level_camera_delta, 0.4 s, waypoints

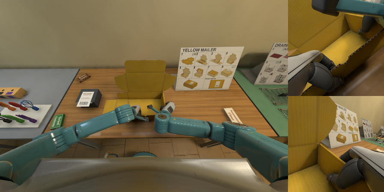R 133 565 315, -14 84 52, 85 -17 49, 3, tips 20 34 123, 21 56 124, 4 48 126. L -30 572 235, 16 97 -18, -3 -18 -98, 0, tips 17 -37 124, 21 -49 123, 5 -50 122. Base. Head 0 55. Camera 593, 0 82 58, 100 0 0

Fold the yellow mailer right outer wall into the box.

R501501514508500499497t493507498i500497499m500498500 L495509498498500501500t502470486i498516492m500506497 B500500500
